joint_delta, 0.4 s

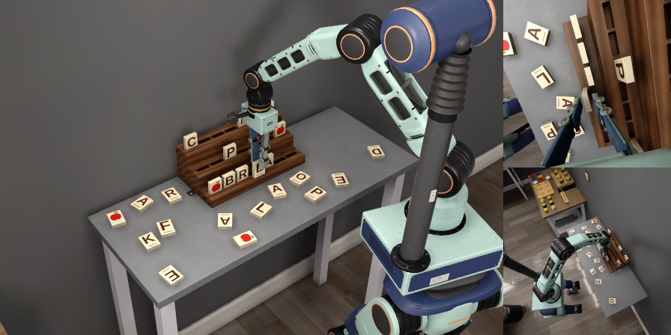R joints -36 38 -4 92 3 50 -76, 475 299 89, -1 0 -100, 95 30 -1, 26. Torso joints 384. Base. Camera -923 831 1245, 74 -27 -62, -34 -94 0

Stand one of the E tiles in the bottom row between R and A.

R500501500501500499500475
